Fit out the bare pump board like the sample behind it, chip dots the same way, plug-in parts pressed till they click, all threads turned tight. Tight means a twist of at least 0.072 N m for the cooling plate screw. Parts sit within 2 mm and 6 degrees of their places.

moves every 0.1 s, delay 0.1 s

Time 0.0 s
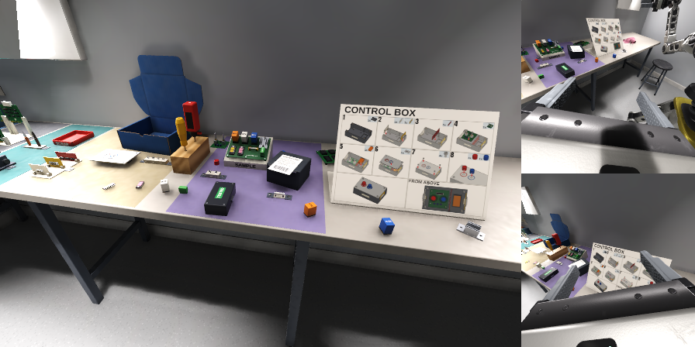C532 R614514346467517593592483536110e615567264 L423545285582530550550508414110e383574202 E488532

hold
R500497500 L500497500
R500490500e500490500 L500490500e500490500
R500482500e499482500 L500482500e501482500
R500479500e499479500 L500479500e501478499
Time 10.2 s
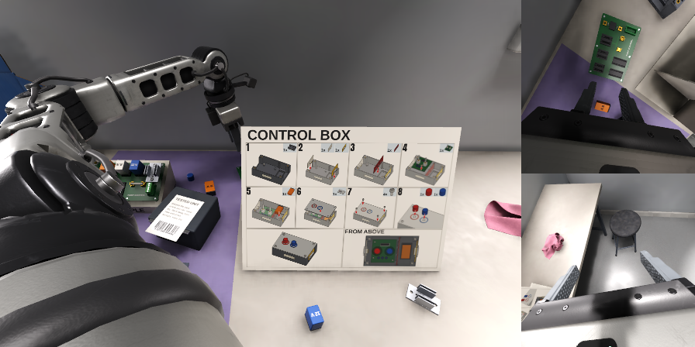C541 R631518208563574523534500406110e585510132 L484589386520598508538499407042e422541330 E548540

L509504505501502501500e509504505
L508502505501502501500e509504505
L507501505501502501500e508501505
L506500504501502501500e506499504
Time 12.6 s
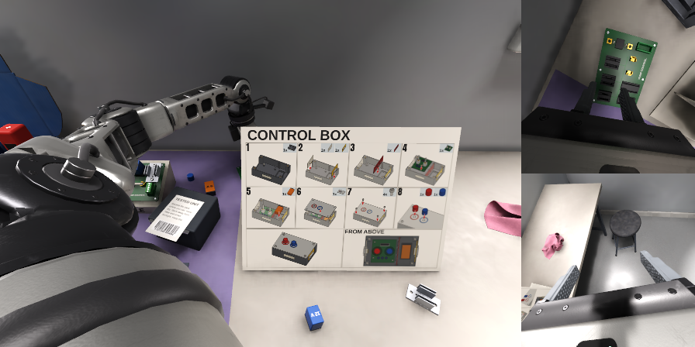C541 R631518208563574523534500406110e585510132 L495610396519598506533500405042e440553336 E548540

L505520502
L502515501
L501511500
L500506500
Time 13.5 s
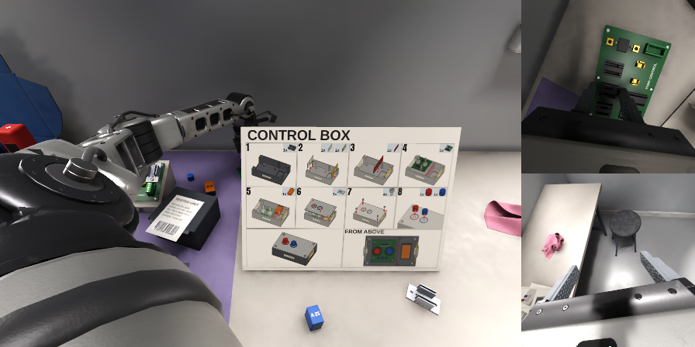C541 R631518208563574523534500406110e585510132 L496618397519598507533500405029e442556336 E548540

L500500500500500500471
hold
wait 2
L500493500
L500485500
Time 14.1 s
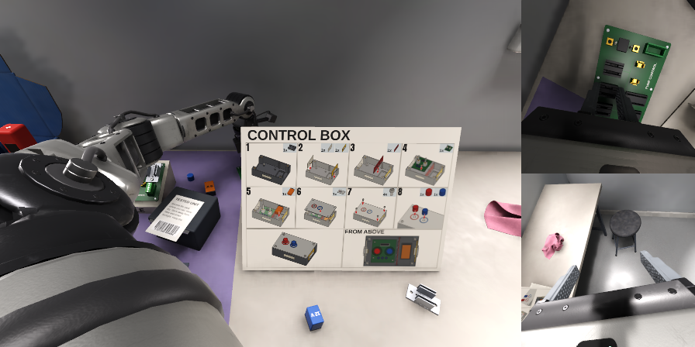C541 R631518208563574523534500406110e585510132 L496617396519598506533500405030e442556336 E548540

L500470501
L500458500
L501451500
L500451500
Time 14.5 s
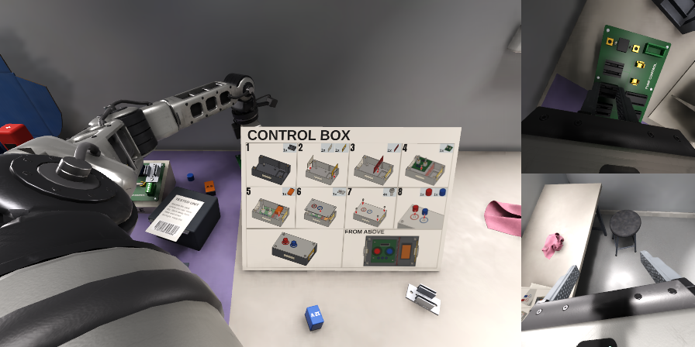C541 R631518208563574523534500406110e585510132 L496598397519598507533500405030e440550337 E548540

L500451500
L500451500
L501451500
L500451499
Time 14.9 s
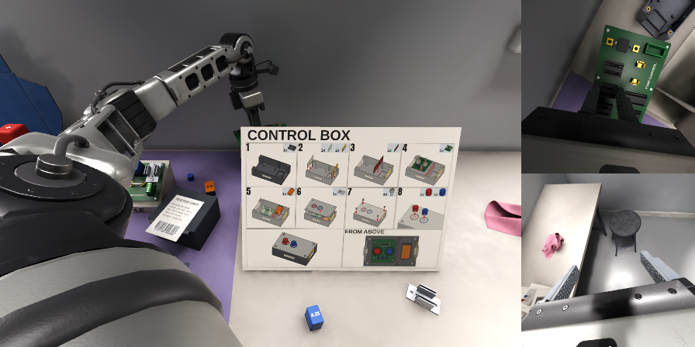C541 R631518208563574523534500406110e585510132 L496579397519598507533500405030e442544339 E548540

L497451495500499500500
L492451489500498500500
L483450476500495500500
L475452464500493500500e468482490
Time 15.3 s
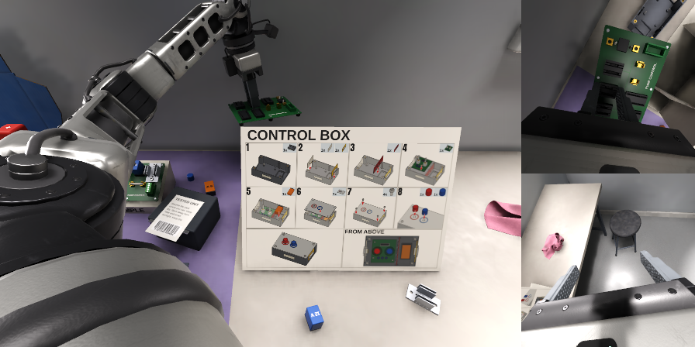C541 R631518208563574523534500406110e585510132 L492558391519598508536500407030e440538339 E548540

L474459463500493500500
L477466467499494499500
Re500501500 L482473473499495499500e478486489
L487483481499496500500e484488490
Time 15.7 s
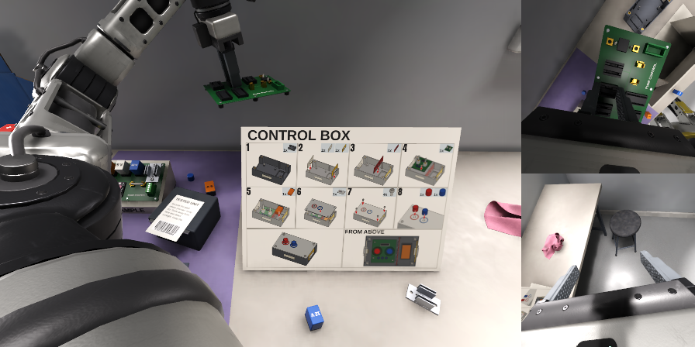C541 R631518208563574523534500406110e585510132 L482542377518598510545501411030e428531334 E548540

L492492489e491494494
hold
hold
hold
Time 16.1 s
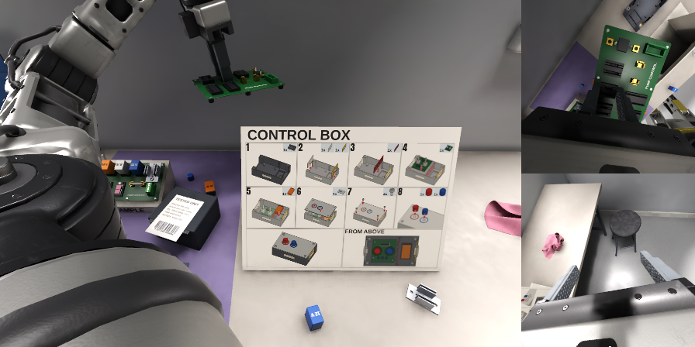C541 R631518208563574523534500406110e585510132 L480540374518598509546500411030e425529333 E548540

hold
B498500499
B493500495
B484500489
B474500482
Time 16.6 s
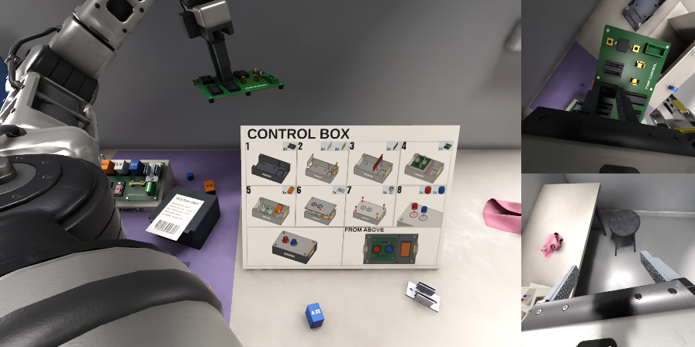C541 R631518208563574523534500406110e586510134 L480540374518598509546500411030e425529333 E548540

B464501476
R499499498 L500499498 B456501470
B449502465
L500499499 B443502461
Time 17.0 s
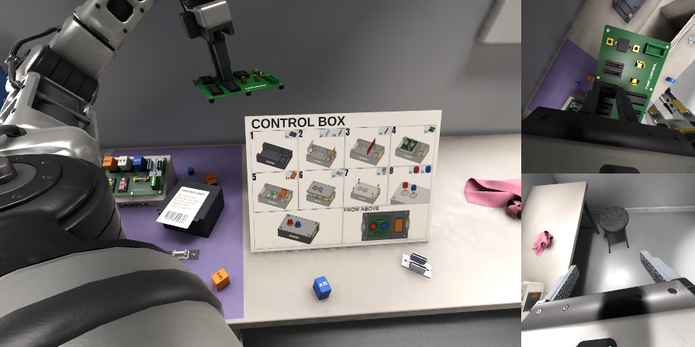C541 R631518208563574523534500406110e585510132 L480540374518598509546500411030e425530333 E548540

R499500499 B438502458
B435503455
B433503454
B431503453
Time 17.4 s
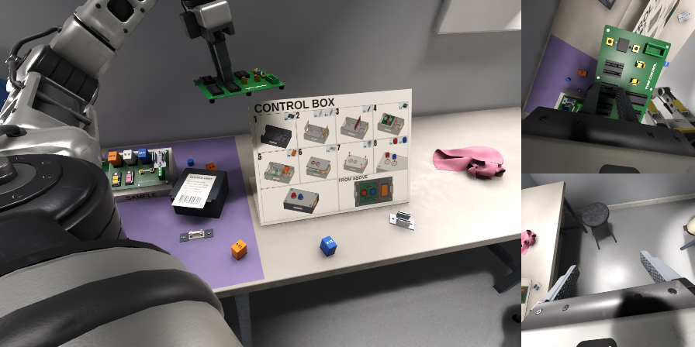C541 R631518208563574523534500406110e585511132 L480540374518598509546500411030e425530333 E548540

B432503453
B434503454
B437503457
B441502460
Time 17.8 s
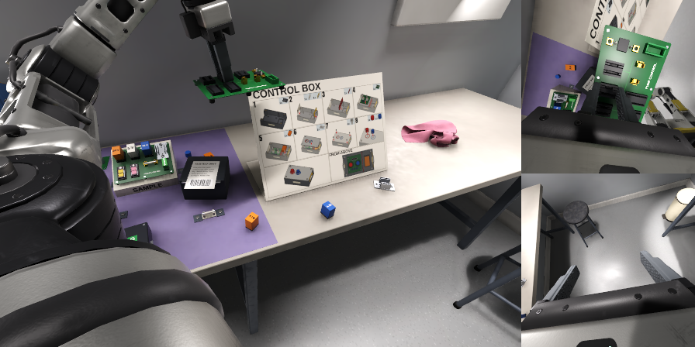C540 R631518208563574523534500406110e585511132 L481540374518598509546500411030e426530333 E548540

B447502464
B454501468
B462501473
B471501480
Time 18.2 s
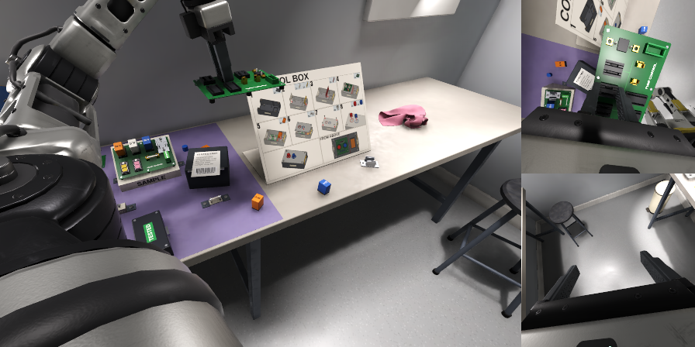C540 R631518208563574523534500406110e585511133 L481540374518598510546500411030e426530333 E548540

L500500501 B480500486
R501500502 B490500493
hold
hold
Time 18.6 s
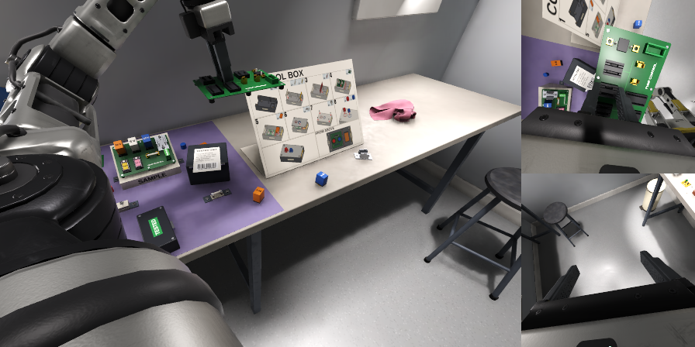C541 R631518208563574523534500406110e585510132 L480540374518598509546500411030e425530333 E548540

hold
hold
hold
hold
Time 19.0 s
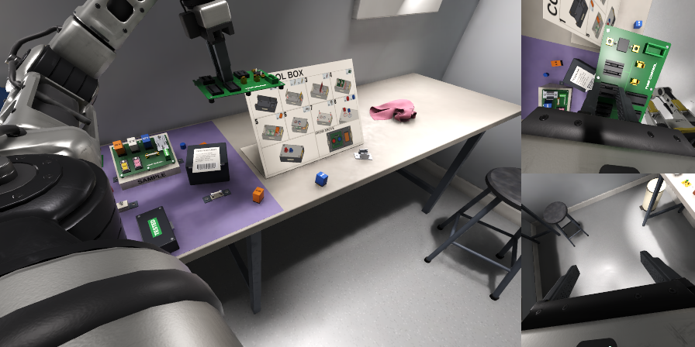C541 R631518208563574523534500406110e585510132 L480540374518598509546500411030e425530333 E548540

L498503497
L494509492
L486521482
L479532472
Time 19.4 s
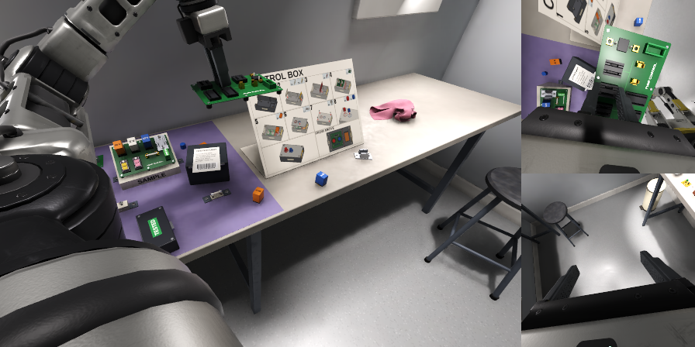C541 R631518208563574523534500406110e585510132 L476547369518598510546500411030e418529328 E548540

L474539463500499499500
L472542459e455482444
L475543463e467488450
L481543472
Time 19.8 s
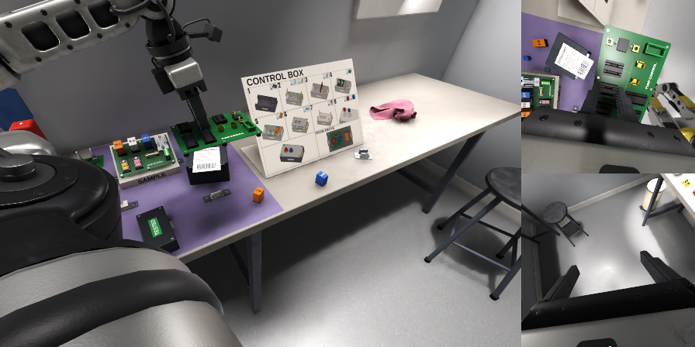C540 R631517208563574523534500406110e585510133 L466563355518598510547500412030e400522306 E548540

L489544484
L495544494
L498543499
L499542500
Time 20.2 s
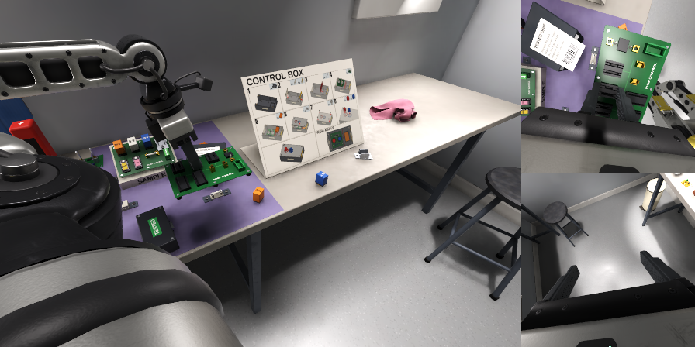C541 R631517208563574523534500406110e585510132 L463585350518598510547500412030e397520300 E548540

L500540499e503503507
L500536500e503505508
L500524500
L500513500
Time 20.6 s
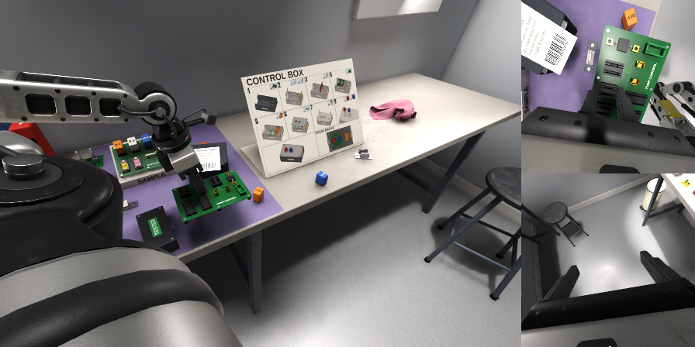C541 R631518208563574523534500406110e585510132 L463598350519598510547500412030e398521303 E548540

hold
L500501500
hold
hold
L500505500
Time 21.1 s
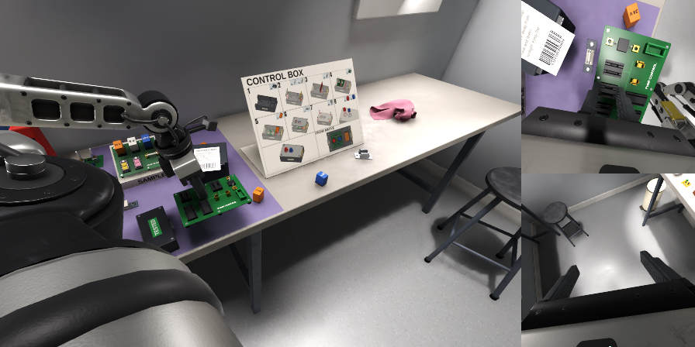C541 R631518208563574523534500406110e585510132 L463599350518598510547500412030e399521304 E548540

L500513501
L500521501
L500526502
L499526501
